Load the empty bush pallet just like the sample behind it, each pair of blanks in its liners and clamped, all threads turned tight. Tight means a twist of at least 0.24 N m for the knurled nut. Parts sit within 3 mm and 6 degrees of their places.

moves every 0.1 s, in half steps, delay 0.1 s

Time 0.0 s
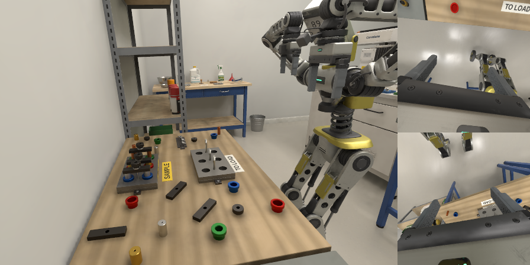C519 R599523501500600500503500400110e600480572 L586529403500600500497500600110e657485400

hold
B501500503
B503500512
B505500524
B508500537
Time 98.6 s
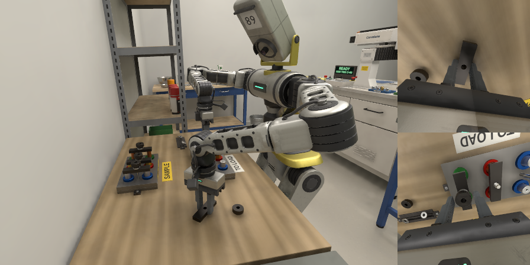C519 R504587474500600500528500404042e493523545 L500611384500600500416500555026e559534347

R500500500500392500500
R500500500500406500460e500500500
R500500500500480500460
R502500500500560500467
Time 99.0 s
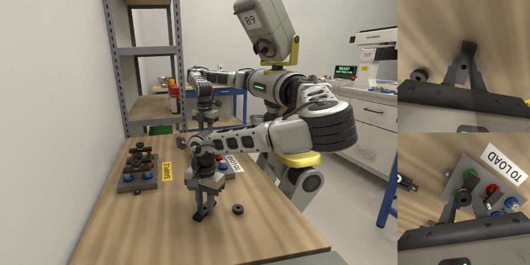C519 R504587474500600500583500444033e493524545 L500611384500600500416500555026e559534347

R502500500500600500500
R502500500500608500500
R502500500500608500500e501490496
R502500500500608500500
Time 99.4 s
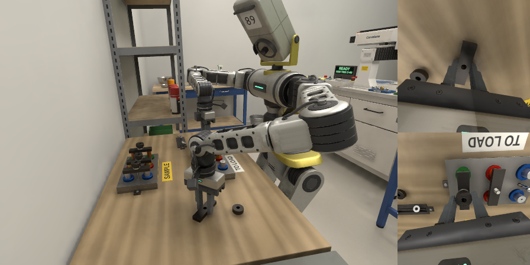C519 R504587474500600500526500403033e493524545 L500611384500600500416500555026e559534347

R502500500500608500500
R502500500500608500500
R501500498500608500500
R501500498500608500500e500490500
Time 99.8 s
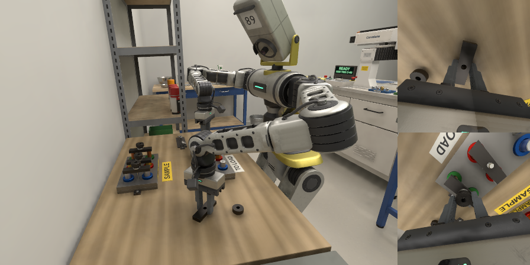C519 R504587474500600500449500414033e493523545 L500611384500600500416500555026e559534347

R501500498500608500500
R501500498500608500500
R501500498500608500500
R501500498500608500500e500492502
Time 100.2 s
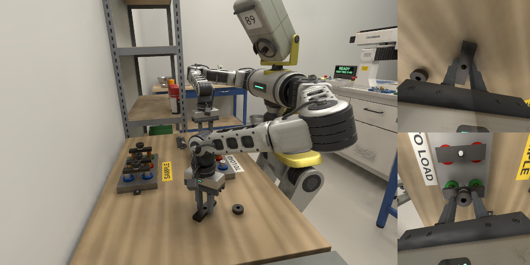C519 R504587474500600500403500477033e493521545 L500611384500600500416500555026e559534347

R501500498498608500500
R501500498498608500500
R500500498500610500500
R500500498500610500500e501488496
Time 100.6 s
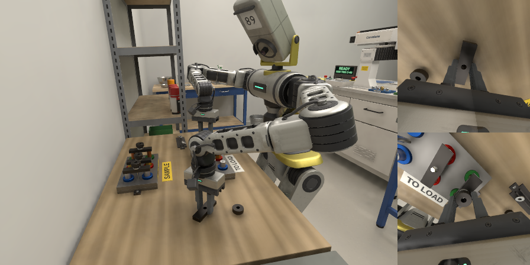C519 R504587474500600500415500553033e493520545 L500611384500600500416500555026e559534347

R500500498500608500500
R500500498500608500500
R500500498500608500500
R500500498500608500500
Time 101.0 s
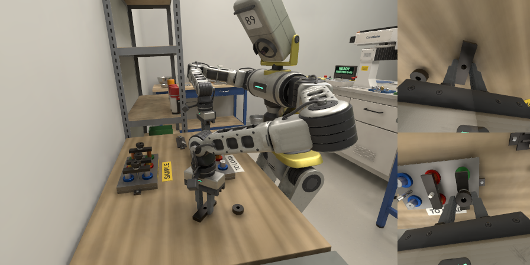C519 R504587474500600500480500598033e494518544 L500611384500600500416500555026e559534347

R500500498500608500500
R500500498500600500500e501488498
R500500498500564500500
R500500498500524500500
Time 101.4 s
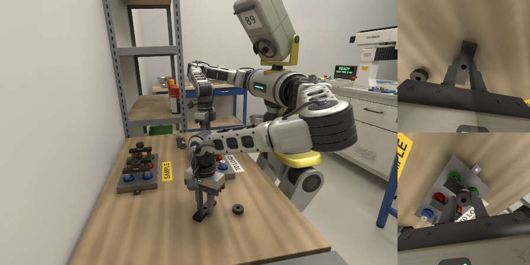C519 R504587474500600500553500585033e494517544 L500611384500600500416500555026e559534347

hold
hold
R500500500500456500510
R500500500500410500509
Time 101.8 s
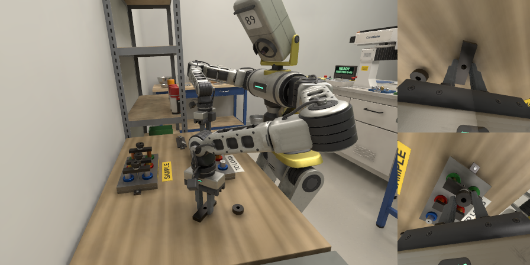C519 R504587474500600500552500585035e494517544 L500611384500600500416500555026e559534347

R500500500500392500500
R500500500500392500500
R500500500500392500500e500502500
R500500500500392500500
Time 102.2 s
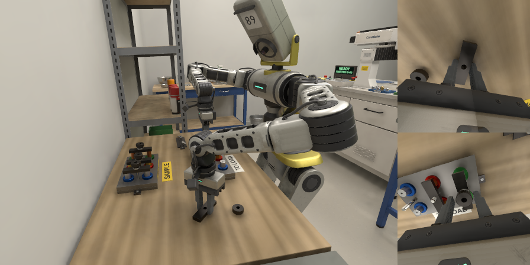C519 R504587474500600500477500597042e494519544 L500611383500600500416500555026e559534347

R500500500500392500500
R500500500500392500500
R500500500500392500500
R500500500500392500500e500500500
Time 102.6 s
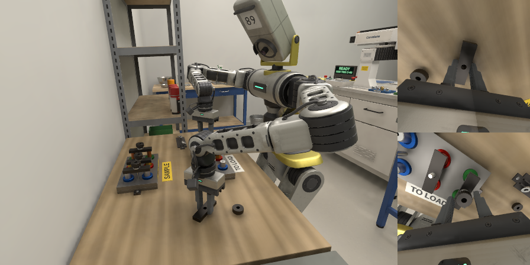C519 R504587474500600500414500551042e493520544 L500611383500600500416500555026e559534347

R500500500500392500500
R500500500500392500500
R500502500500392500500
R500500500500392500500
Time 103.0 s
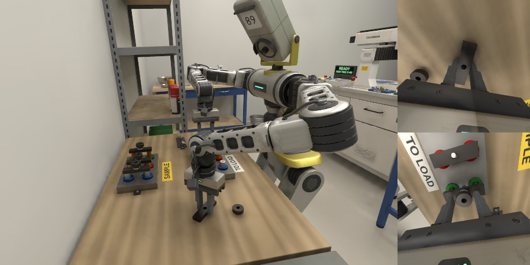C519 R504587474500600500403500474042e493521544 L500611383500600500416500555026e559534347

R500500500500392500500
R500500500500392500500e500498502
R500500500500392500500
R500500500500392500500
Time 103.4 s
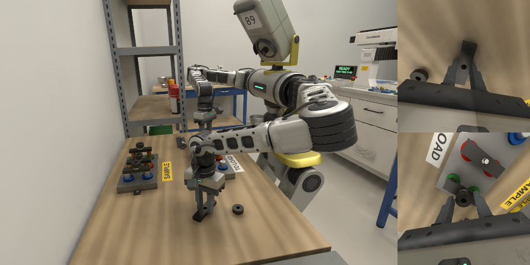C519 R504587474499600500451500413042e493522545 L500611384500600500416500555026e559534347

R500500500500392500500
R500500500500392500500
R500500500500392500500
R500500500502406500460e499500496
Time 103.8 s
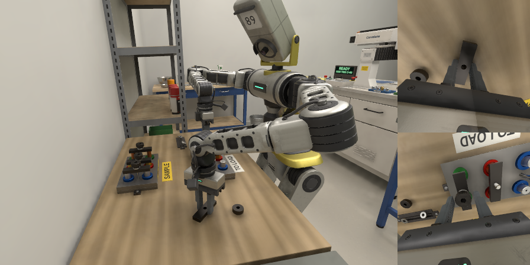C519 R504587474500600499528500404042e493524545 L500611383500600500416500555026e559534347

R500500500502480500460
R500500500500560500462
R500500498500600500500
R500500498500608500500e500492500
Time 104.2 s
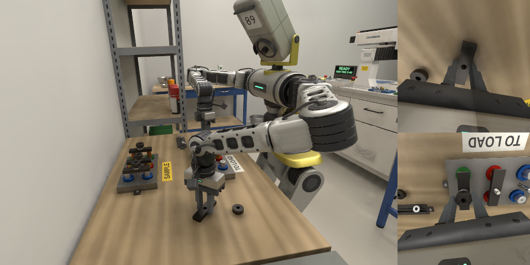C519 R504588474500600500526500404033e493524545 L500611384500600500416500555026e559534347

R500500498498610500500
R500500498498610500500
R500500498500608500500
R500500498500608500500e500492502
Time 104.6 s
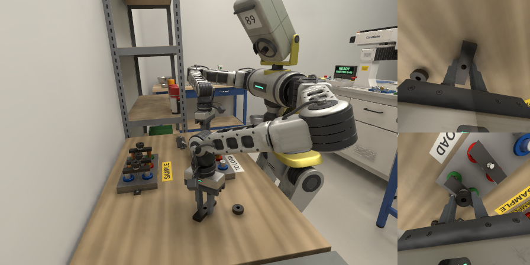C519 R504588474500600500449500414033e493523545 L500611384500600500416500555026e559534347

R500500498498608500500
R500500498500608500500
R500500498500608500500
R500500498500608502500e500492500
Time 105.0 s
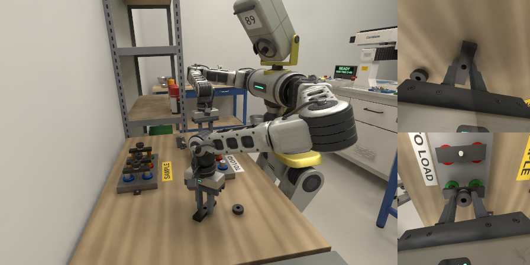C519 R504588474500600500403501477033e493522545 L500611384500600500416500555026e559534347

R500500498499608502500
R500500498500608500500
R500500500500610500500e501490498
R500500500500610500500
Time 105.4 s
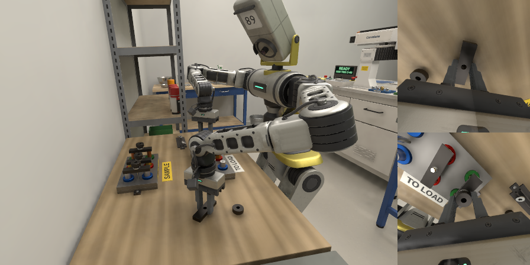C519 R504588474500600500415500553033e493521544 L500611384500600500416500555026e559534347

R501500498500608500500
R501500498500608500500
R501500498500608500500
R501500498500608500500e501488498
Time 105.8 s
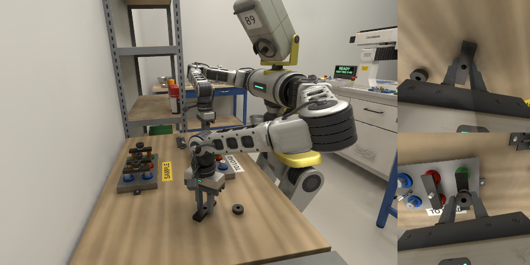C519 R504588474500600500480500598033e494519544 L500611384500600500416500555026e559534347

R502500500500608500500
R501500498500608500500
R501500498500608500500
R501500498500600500500
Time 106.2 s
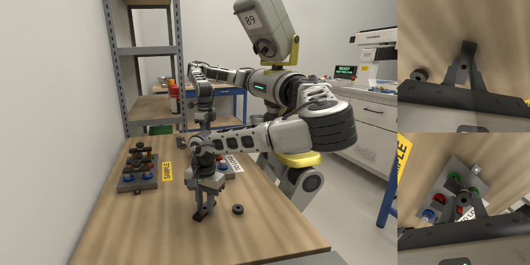C519 R504588474500600500556500583033e494517544 L500611384500600500416500555026e559534347

R501500498500564500500
hold
hold
hold
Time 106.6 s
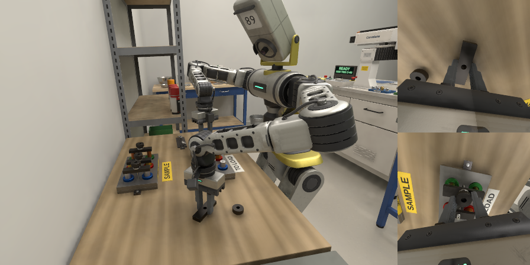C519 R504588474500600500583500555033e494517544 L500611384500600500416500555026e559534347

R500500500500500500500
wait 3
R500500498500454500510
R501500498500410500500
R500500500500394500500
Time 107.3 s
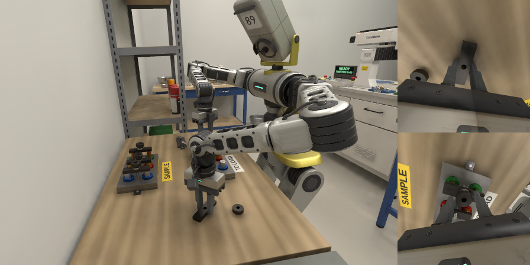C519 R504588474500600500569500572043e494517544 L500611383500600500416500555026e559534347

R500500500500392500500
R500500500500392500500e500502500
R500500500500392500500
R500500500500392500500
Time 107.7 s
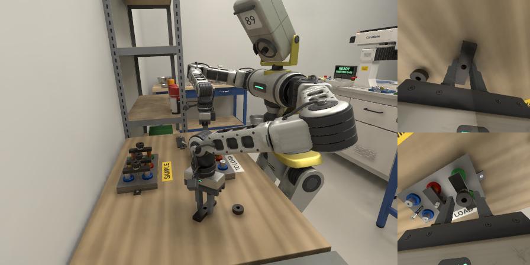C519 R504588474500600500497500600043e494519544 L500611383500600500416500555026e559534347

R500500500500392500500
R500500500500392500500
R500500500500392500500
R500500500500392500500e500500500
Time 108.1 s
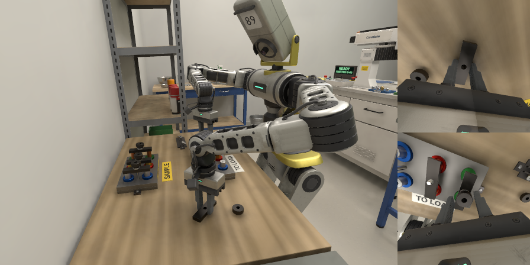C519 R504588474500600500426500567043e493521544 L500611383500600500416500555026e559534347

R500500500500392500500
R500500500500390500500
R500502500500390500500
R500500500500392500500
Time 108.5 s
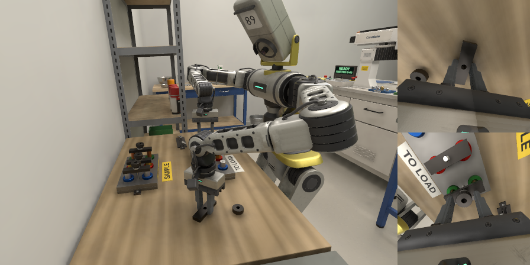C519 R504588474500600500400500493043e493521544 L500611383500600500416500555026e559534347

R500500500500392500500e500500500
R500500500500392500500
R500500500500392500500
R500500500500392500500
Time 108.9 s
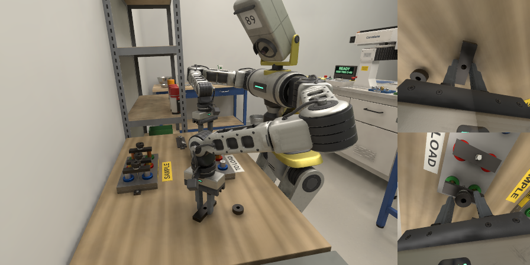C519 R504588474500600500435500424043e493522545 L500611383500600500416500555026e559534347

R500500500500392500500
R500500500500392500500
R500500500500392500500e500496502
R500500500500392500500
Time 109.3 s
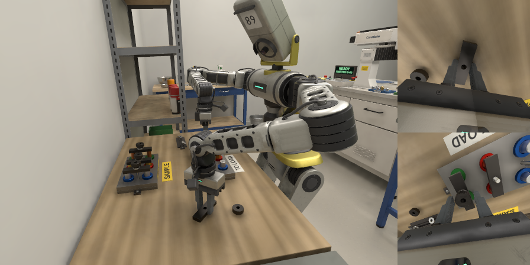C519 R504588474500600500509500400043e493524545 L500611384500600500416500555026e559534347

R500500500500406500460
R500500500500480500460
R501500498500560500467
R501500498500600500500
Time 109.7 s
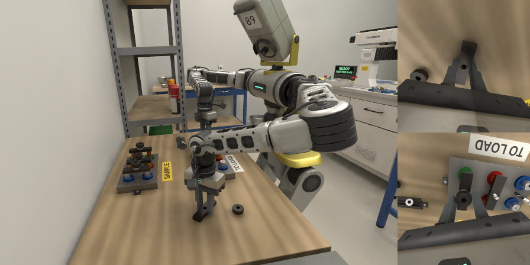C519 R504588474500600500544500410033e493524545 L500611384500600500416500555026e559534347

R501500498500610500500
R500500498500612500500e500492500
R501500498500610500500
R501500498500610500500
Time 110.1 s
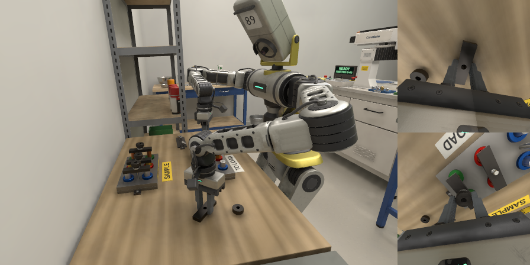C519 R504588474500600500467500406033e493523545 L500611384500600500416500555026e559534347

R501500498500608500500
R501500498500608500500e500494500
R501500498500608500500
R501500498498610500500
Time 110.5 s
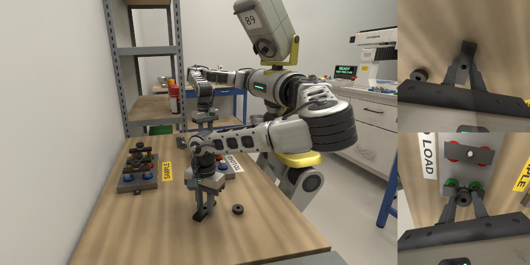C519 R504588474500600500410500457033e493523545 L500611384500600500416500555026e559534347

R501500498498610500500e501490498
R501500498500608500500
R501500498500608500500
R500500498500610500500
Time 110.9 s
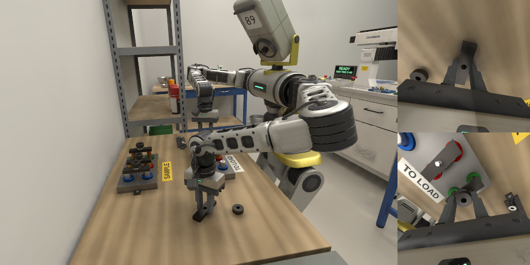C519 R504588474500600500406500535033e493521544 L500611384500600500416500555026e559534347

R500500498498610500500
R501500498498608500500e502490500
R501500498500608500500
R501500498500608500500
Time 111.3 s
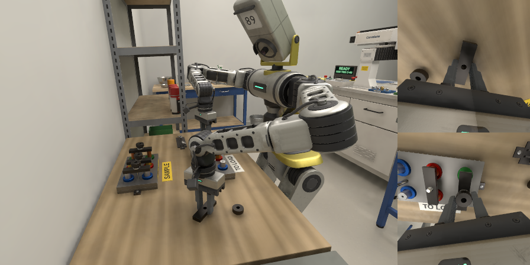C519 R504588474500600500460500592033e493520544 L500611384500600500416500555026e559534347

R501500498500608500500
R501500498500608500500
R501500498500608500500
R501500498500608500500e501488496
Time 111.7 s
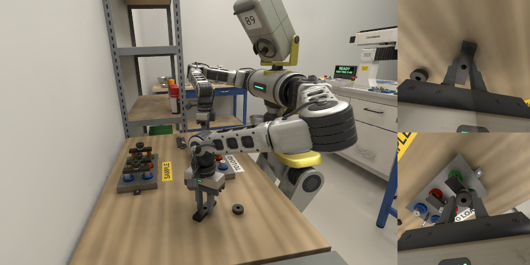C519 R504588474500600500538500592033e494519544 L500611384500600500416500555026e559534347

R501500498500602500500
R501500498500564500500
R501500498498524500500
hold
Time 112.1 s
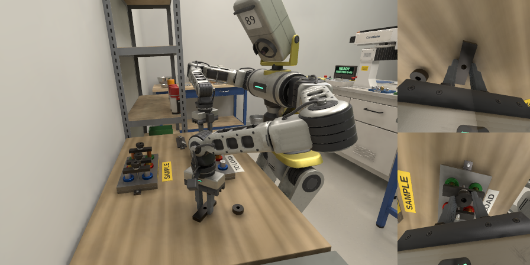C519 R504588474500600500583500556033e494517544 L500611384500600500416500555026e559534347

hold
R501500498500454500510
R501500498500410500509
R500500498500392500500
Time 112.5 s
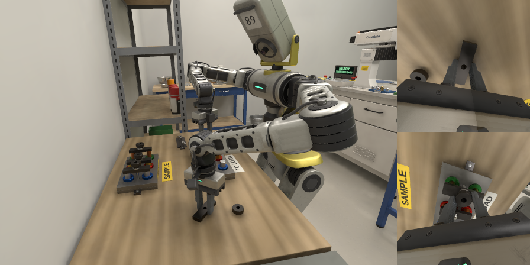C519 R504588474500600500569500572043e494518544 L500611384500600500416500555026e559534347

R500500500500390500500
R500500502500390500500e500500502
R500500502500392500500
R500500500500392500500
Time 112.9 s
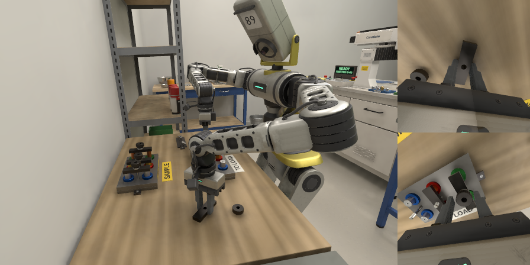C519 R504588474500600500486500599042e493519544 L500611383500600500416500555026e559534347

R500500500500392500500
R500500500500392500500
R500500500500392500500
R500500500500392500500e500502500
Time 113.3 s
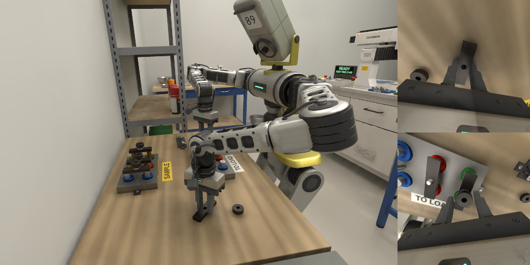C519 R504588474500600500426500567042e493521544 L500611383500600500416500555026e559534347

R500500500500392500500
R500500500500392500500
R500500500500392500500
R500500500500392500500
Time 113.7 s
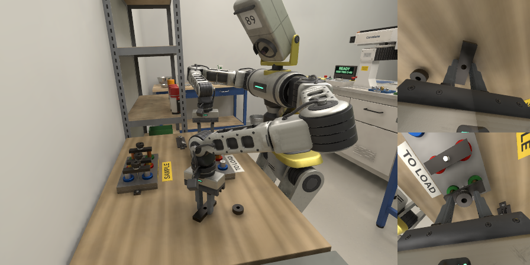C519 R504588474500600500400500493042e493522545 L500611383500600500416500555026e559534347

R500500500500392500500e500502500
R500500500500392500500
R500500500500390500500
R500502500500390500500
